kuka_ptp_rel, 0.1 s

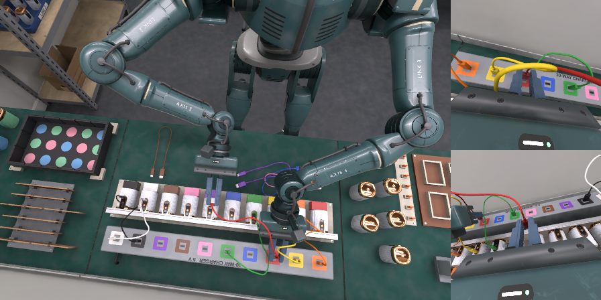R joints 84 43 -122 120 -7 -76 -66, 524 -172 163, 93 -1 -36, 0 -100 1, 11. L joints 73 10 -96 73 24 -62 -95, 646 9 120, 78 0 -63, 0 -100 0, 15. Torso joints 424. Base. Camera 616 -124 825, -34 -4 -94, -10 99 -1

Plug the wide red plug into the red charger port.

R: GRIP(0.0)
L: PTP_REL {A1 -0.19, A2 -0.36, A3 -0.05, A4 -0.75, A5 -0.09, A6 0.38, A7 -0.05}
L: GRIP(0.1)
